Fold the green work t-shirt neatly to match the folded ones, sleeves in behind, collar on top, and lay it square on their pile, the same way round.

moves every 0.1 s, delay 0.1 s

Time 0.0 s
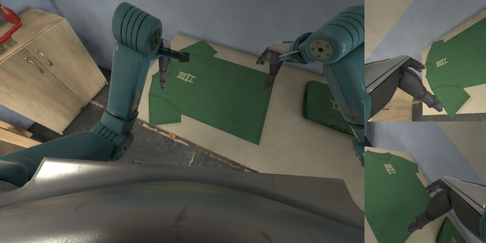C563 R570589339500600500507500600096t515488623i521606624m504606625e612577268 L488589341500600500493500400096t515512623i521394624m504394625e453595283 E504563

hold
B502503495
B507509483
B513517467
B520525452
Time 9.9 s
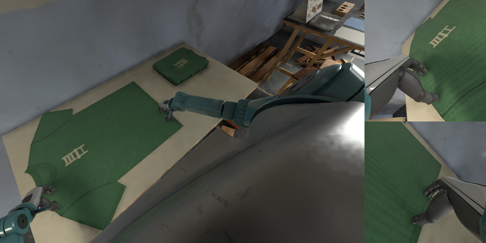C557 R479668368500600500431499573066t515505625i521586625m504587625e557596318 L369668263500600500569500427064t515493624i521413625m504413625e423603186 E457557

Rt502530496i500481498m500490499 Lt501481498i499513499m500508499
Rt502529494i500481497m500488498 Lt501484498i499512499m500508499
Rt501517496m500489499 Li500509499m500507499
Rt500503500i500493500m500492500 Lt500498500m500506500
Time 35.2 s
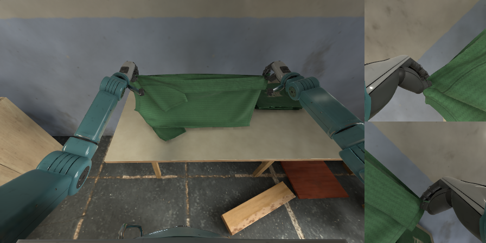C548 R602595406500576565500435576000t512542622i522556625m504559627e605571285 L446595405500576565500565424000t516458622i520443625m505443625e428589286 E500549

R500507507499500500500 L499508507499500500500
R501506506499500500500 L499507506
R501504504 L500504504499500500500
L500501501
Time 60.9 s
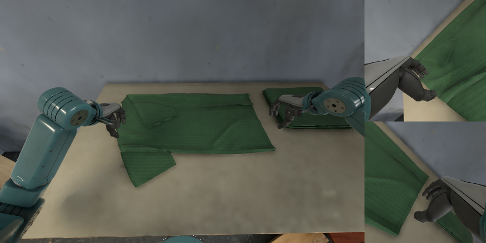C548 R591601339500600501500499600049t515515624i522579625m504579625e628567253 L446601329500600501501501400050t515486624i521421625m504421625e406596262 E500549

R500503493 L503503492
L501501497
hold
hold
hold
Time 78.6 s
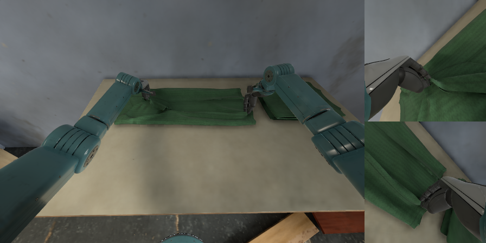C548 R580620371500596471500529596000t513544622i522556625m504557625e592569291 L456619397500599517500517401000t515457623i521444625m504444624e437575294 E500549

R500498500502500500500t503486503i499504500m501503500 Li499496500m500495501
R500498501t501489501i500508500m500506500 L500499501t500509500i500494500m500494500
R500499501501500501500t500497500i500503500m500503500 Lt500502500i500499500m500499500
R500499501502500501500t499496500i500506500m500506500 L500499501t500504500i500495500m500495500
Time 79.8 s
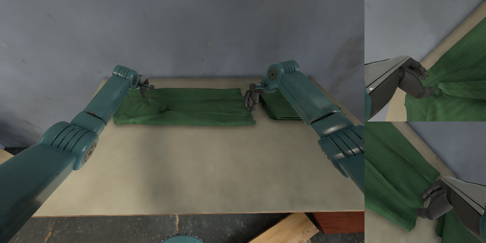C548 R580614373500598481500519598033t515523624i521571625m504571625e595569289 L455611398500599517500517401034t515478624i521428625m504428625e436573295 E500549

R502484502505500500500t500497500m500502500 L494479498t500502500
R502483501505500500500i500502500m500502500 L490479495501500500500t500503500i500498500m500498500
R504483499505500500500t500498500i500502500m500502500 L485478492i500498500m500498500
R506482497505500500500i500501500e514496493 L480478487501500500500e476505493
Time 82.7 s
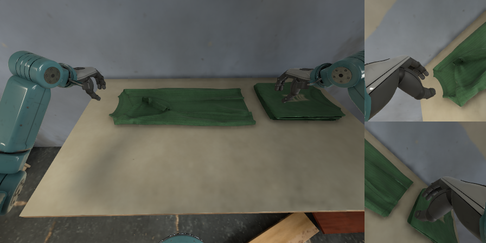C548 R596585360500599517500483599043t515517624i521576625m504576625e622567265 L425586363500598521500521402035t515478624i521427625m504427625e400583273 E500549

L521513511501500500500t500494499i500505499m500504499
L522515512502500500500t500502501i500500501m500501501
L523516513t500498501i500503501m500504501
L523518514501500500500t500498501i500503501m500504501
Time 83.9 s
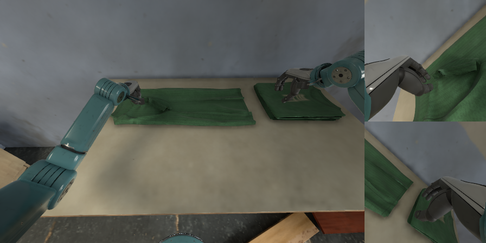C548 R596585360500599517500483599043t515517624i521576625m504576625e622567265 L451610379500596528500528404010t516466624i521441625m504440625e420590279 E500549

L510521512502500500500t500493498i500505498m500503499
L506517513503500500500t500501500i500501500m500501500
L503514514503500500500t500495499i500504499m500502499
L501510516503500500500t501491497i500505498m501503499
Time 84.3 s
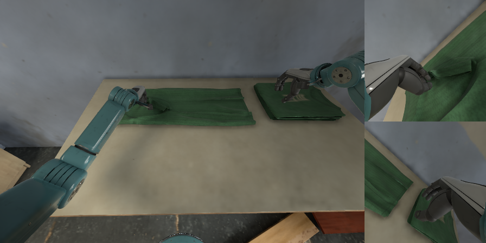C548 R596585360500599517500483599043t515517624i521576625m504576625e622567265 L455619386500595532500532405006t515464623i521444625m504442625e427591281 E500549

L500507516503500500500t500502501i500498501m500499501
L500504514i500494502
L500502512502500500500
L500500512502500500500m500499500
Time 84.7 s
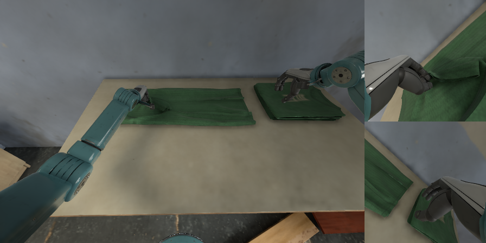C548 R596585360500599517500483599043t515517624i521576625m504576625e622567265 L455621392500594535500535406008t515464624i521441625m504441625e430588284 E500549

L500500512502500500500
L500500512502500500500
L500501512502500500500
L500500512
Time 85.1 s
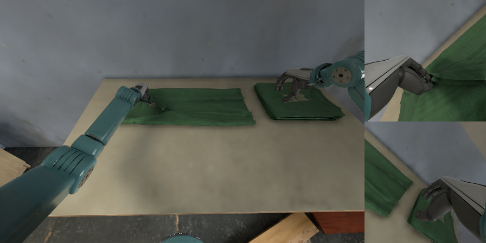C548 R596585360500599517500483599043t515517624i521576625m504576625e622567265 L455621396500593537500537407009t515465624i521440626m504441625e432586286 E500549

L500500512502500500500
L500500512
L500501512502500500500
L500500512
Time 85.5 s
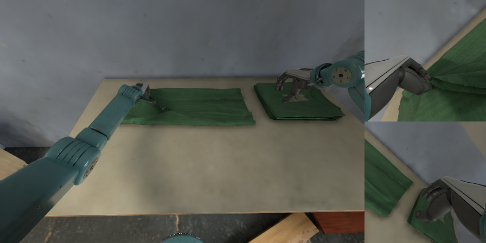C548 R596585360500599517500483599043t515517624i521576625m504576625e622567265 L455621402500592539500539408010t515465624i521440626m504441625e437580291 E500549

L500499511502500500500
L500493508
L500486505502500500500t500501500i500499500m500499500
L501480504503500500500
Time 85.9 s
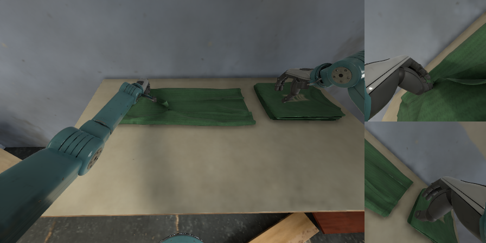C548 R596585360500599517500483599043t515517624i521576625m504576625e622567265 L455618406500591542500542409010t515465624i521440626m504441625e439576294 E500549

L502479502t500503500i500498500m500497500
L504477500500501500500i500498500
L507476497498503500500t500503500i500497500m500497500
L512474492497505500500t500503500i500497500m500497500
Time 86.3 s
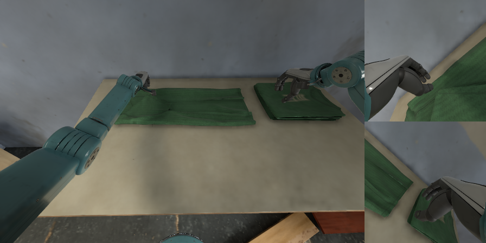C548 R596585360500599517500483599043t515517624i521576625m504576625e622567265 L457609406501591542498542409015t515468624i521438626m504438625e437576294 E500549

L516473488496505500500t500503500i500497500e490499500
L520474485496505500500t500504500i500496500m500496500
L522476483496505500500m500497500
L523479481496505500500t500504500i500496500m500496500
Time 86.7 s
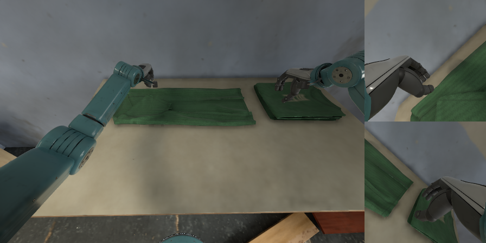C548 R596585360500599517500483599043t515517624i521576625m504576625e622567265 L465597400503593537491537408024t515472624i521433626m504433625e434576294 E500549

L523482481496505500500i500498500
L523486481495505501500t500504500i500497500m500496500
L522488482494505501500
L521490482494505501500t500504500i500497500m500497500
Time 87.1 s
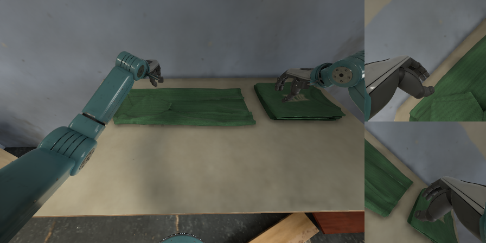C548 R596585360500599517500483599043t515517624i521576625m504576625e622567265 L474592392505595531485532406030t515476624i521431626m504430625e435576294 E500549

L520491482495505501500i500497500
L519493482495505501500t500503501i500497500m500498500
L517495483495504501500i500497500m500498500
L515497485496503501500t500502500
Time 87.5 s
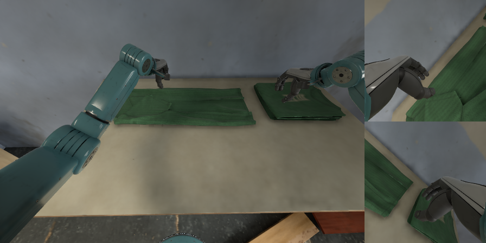C548 R596585360500599517500483599043t515517624i521576625m504576625e622567265 L483588384505597523477524405038t515480625i521426626m504427625e437575294 E500549

L512499487497503500500i500499500
L507500492498502500500
hold
hold
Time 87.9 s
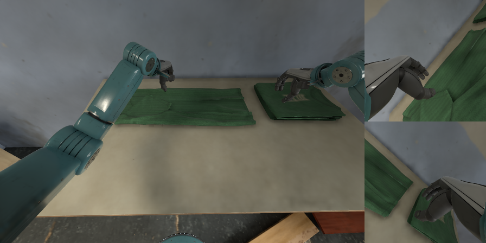C548 R596585360500599517500483599043t515517624i521576625m504576625e622567265 L486588380505598520475521406040t515481624i521426626m504426625e438576294 E500549

hold
B502496500
B506485500
B511473499
B513467499
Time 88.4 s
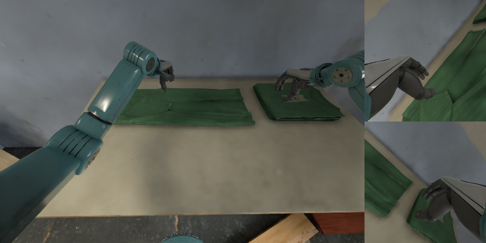C548 R597585360500599517500483599043t515517624i521576625m504576625e625567266 L486588380506598520475521406040t515481624i521426626m504426625e441576295 E500549

B511471499
B505485500
hold
L497499499
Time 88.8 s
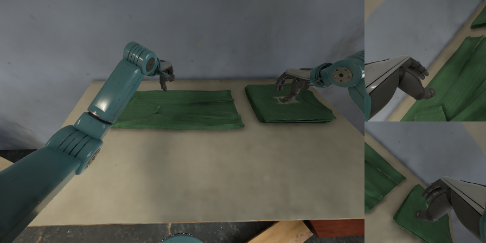C549 R596585360500599517500483599043t515517624i521576625m504576625e621566264 L486588380505598520475521405040t515481624i521426626m504426625e437576294 E500549

hold
hold
hold
hold
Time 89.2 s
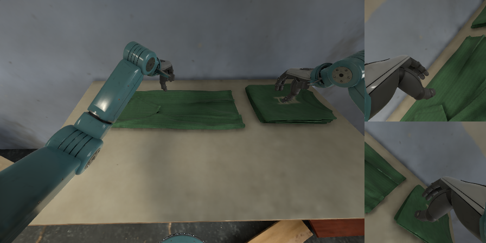C548 R596585360500599517500483599043t515517624i521576625m504576625e622567265 L486588380505598520475521406040t515481624i521426626m504426625e438576294 E500549

hold
hold
B501497500
B505488500
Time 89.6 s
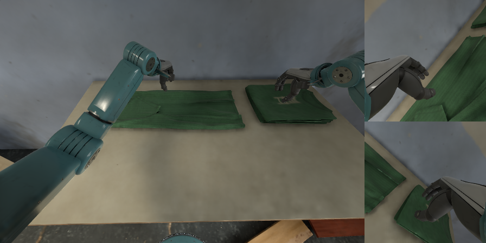C548 R596585360500599517500483599043t515517624i521576625m504576625e622567265 L486588380505598520475521406040t515481624i521426626m504426625e438576294 E500549

B509477500
B511472500
B509479500
hold
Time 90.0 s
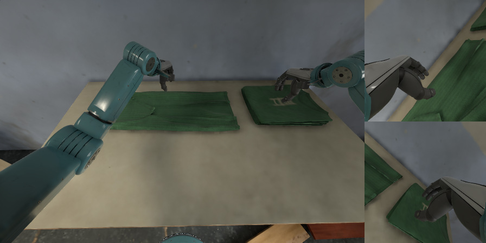C549 R596586360500599517500483599043t515517624i521576625m504576625e622566265 L486588380505598520475521406040t515481624i521426626m504426625e438576294 E500549

hold
hold
hold
hold
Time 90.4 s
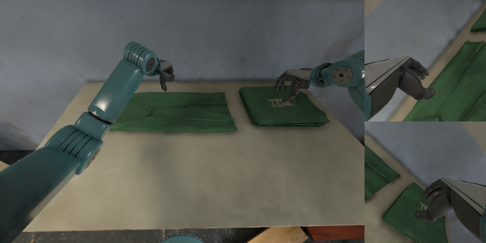C548 R596585360500599517500483599043t515517624i521576625m504576625e622567265 L486588380505598520475521406040t515481624i521426626m504426625e438576294 E500549

hold
hold
hold
hold
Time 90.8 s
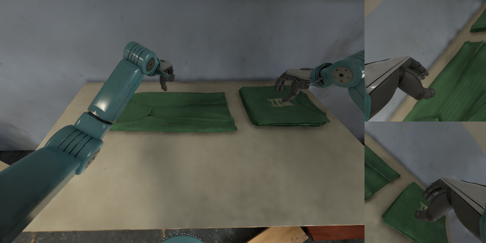C548 R596585360500599517500483599043t515517624i521576625m504576625e622567265 L486588380505598520475521406040t515481624i521426626m504426625e438576294 E500549

B502496494
B505487480
B509476464
B513466451
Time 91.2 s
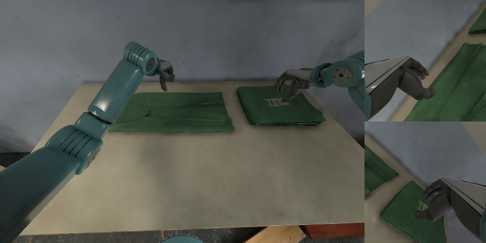C548 R597585360500599517500483599043t515517624i521576625m504576625e626567263 L486588380506598520475521406040t515481624i521426626m504426625e442576296 E500549

B515459441
B516455434
B517454432
B516455434
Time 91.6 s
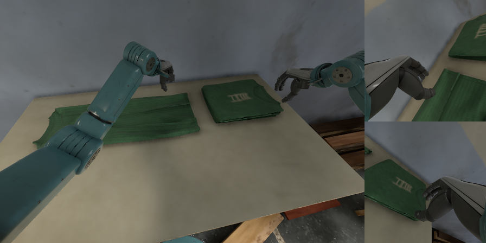C549 R596585360500599517500483599043t515517624i521576625m504576625e622566264 L486588380505598520475521405040t515481624i521426626m504426625e438576294 E500549

B514460441
B512467451
B509476463
B505486478
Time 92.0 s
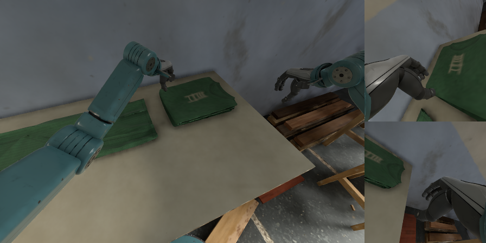C548 R596585360500599517500483599043t515517624i521576625m504576625e622567265 L486588380505598520475520405040t515481624i521426626m504426625e438576294 E500549

hold
hold
hold
hold
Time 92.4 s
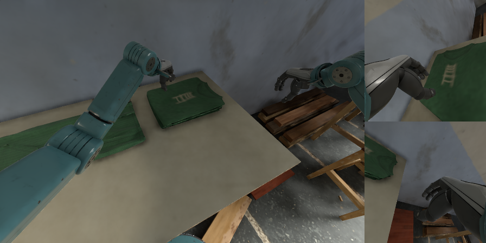C548 R596585360500599517500483599043t515517624i521576625m504576625e622567265 L486588380505598520475521405040t515481624i521426626m504426625e438576294 E500549

hold
hold
hold
hold
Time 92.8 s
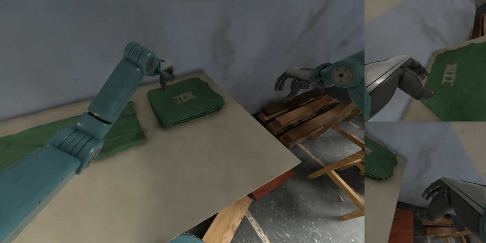C548 R596585360500599517500483599043t515517624i521576625m504576625e622567265 L486588380505598520475521406040t515481624i521426626m504426625e438576294 E500549

R492500499500497500500 L497500500500501501500
R484500497501494499500 L494500501501502502500e491497501
R478500496501492499500 L492500501501503502500e487495502
R477501495501492499500 L491500501501503502500e487495501
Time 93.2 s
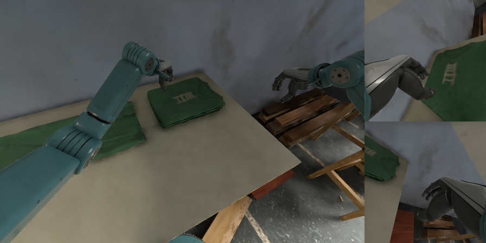C548 R592585359500598518494482598043t515517624i521576625m504576625e622567265 L485588380504598521472521406040t515481624i521426626m504426625e435575294 E500549

R475501495501491499500 L491500501501503502500e489497500
R473501495501490499500 L490501501501504503500
R471500495501490499500 L489501501501504503500
R469500495501489499500t501501500 L488501501501504503500
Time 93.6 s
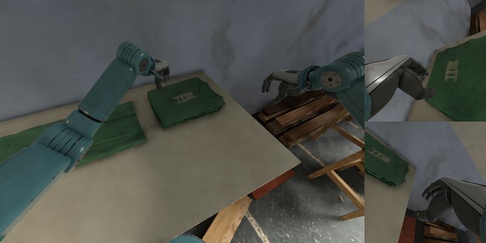C548 R581586357499598519481481596043t515517624i521576625m504576625e620569267 L480588381501598522467521408040t515481624i521426626m504426625e431574294 E500549

R467501494501488499500 L488502501501504503500
R465501494502487499500t500501500 L487502501501505504500
R464502494502487499500 L487502501501505504500
R463502494501487499500 L487502501502505504500t500499500i500501500
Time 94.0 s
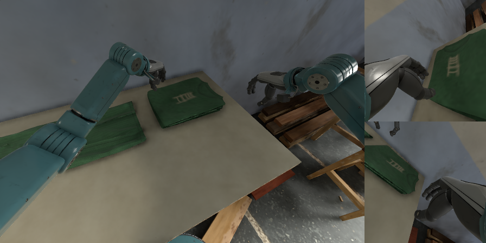C548 R568586355497598521466480592043t515518624i521576625m504576625e617570269 L476589381498597523461521410040t515481624i521426626m504426625e428574294 E500549

R462502494501486499500i500499500m500499500 L487503501502505504500
R461502493502485499500i500500501m499500500 L485503501502505505500
R459502493502485499500t500504500i500498500m500499500 L485503501501505505500
R458503493502485499500t501500500i500499500m500500501 L485503501501506504500
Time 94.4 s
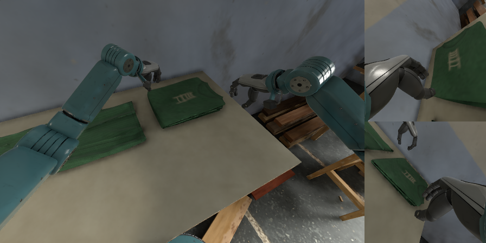C548 R550587352494597522445478581042t515518624i521576626m504575625e611574274 L469590382493596527452520415039t515480624i521426626m504426625e422574292 E500549

R458503493502485499500t501500500m500499500 L485504502502506504500
R458503493502485499500t500499500m500499500 L484505501502506505500
R457503492501484499500 L485504501502506505500
R457503492502484498500 L485504501502506504500
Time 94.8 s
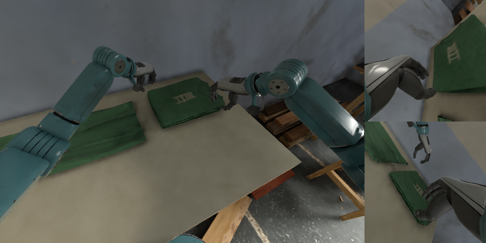C548 R534588350492597524430477568040t516519624i521575625m504575625e605575279 L463591382490595529444519419039t515480624i521426626m504426625e419574291 E500549

R457504493503484498500 L484505501501505504500
R456505493503484497500i500499500 L484505501501505505500i500501500
R455505493503485497500t500501500 L485505501501506504500m500501500
R455506492503485497500 L485506501501506503500
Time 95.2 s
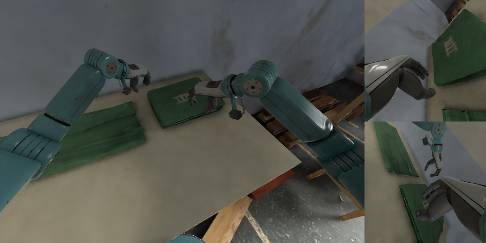C548 R513590346490596525414479546040t515519624i521574625m504574625e592576287 L456593383486593533436516425038t515480624i521427626m504426625e414573290 E500549

R456506493503485497500m500499500 L484507500500505503500
R457507493503485497500 L485508500499505502500
R458508493503485497500 L486509501498505501500t500499500
R460509493503486496500i500499500 L486510501498505501500
